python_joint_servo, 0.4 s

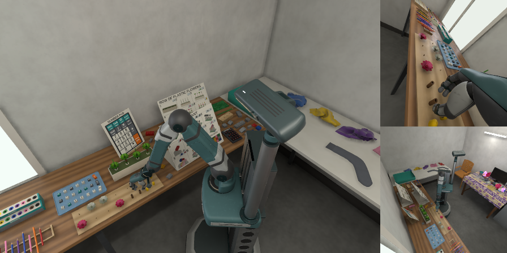R joints 6 28 132 -16 0, 522 -37 64, 0 0 -100, 99 -12 0, 28, tips 15 25 124, 24 68 125, 7 68 125. Torso joints 625. Base. Camera 151 690 1192, 6 -75 -66, -100 -6 -3
arm.servo_j([0.113, 0.482, 2.300, -0.284, 0.005])
arm.gripper.move(0.028)
arm.move_thumb(0.015, 0.025, 0.124)
arm.move_index(0.024, 0.068, 0.125)
arm.move_middle(0.007, 0.068, 0.125)
torso.move(0.625)
base.move(0.000, 0.000, 0.000)

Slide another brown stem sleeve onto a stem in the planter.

arm.servo_j([0.112, 0.552, 2.290, -0.344, 0.005])
arm.gripper.move(0.025)
arm.move_thumb(0.015, 0.027, 0.124)
arm.move_index(0.024, 0.066, 0.125)
arm.move_middle(0.007, 0.066, 0.125)
